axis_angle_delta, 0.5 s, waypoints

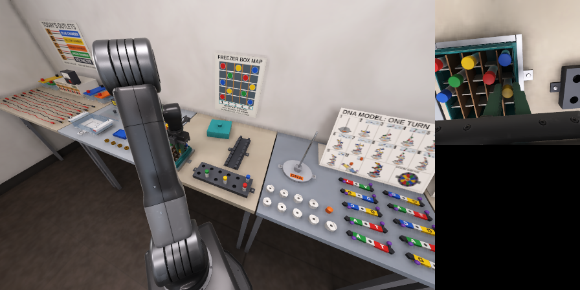R 533 -119 867, 0 0 -100, -76 -65 0, 17. Base. Camera -93 -36 1443, 67 -32 -67, -43 -90 0

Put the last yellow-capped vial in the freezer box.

position: 0.0 0.0 0.5; gripper: 3.1
base: 0.0 0.0 0.0
